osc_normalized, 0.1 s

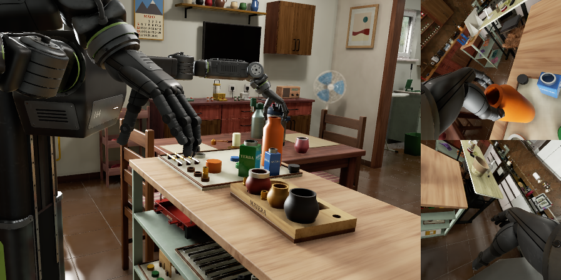R 361 -420 319, 0 0 -100, 98 -18 0, 81, tips 13 -10 103, 18 89 104, 3 90 105, -11 90 102, -24 88 86. L 571 594 206, 0 0 -100, -100 4 0, 53, tips 12 -7 105, 20 -73 105, 5 -71 105, -8 -33 55, -18 -32 49. Base. Camera 479 -873 426, -11 97 -21, 99 12 4

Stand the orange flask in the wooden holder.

[0.000, 0.000, 0.000, 0.000, 0.000, 0.000, -1.00, 0.000, 0.000, 0.000, 0.000, 0.000, 0.000, 0.000, 0.000, 0.000, 0.000, 0.000, 0.000, 0.000, 0.000, 0.000, 0.000, 0.000, 0.000, 0.000, 0.000, 0.000, -0.12, 0.000, -0.011, 0.000, 0.000, 0.007, 0.000, 0.000, 0.009, 0.000, 0.000, 0.000, 0.000, 0.000, 0.000, 0.000, 0.000, 0.000, 0.000]
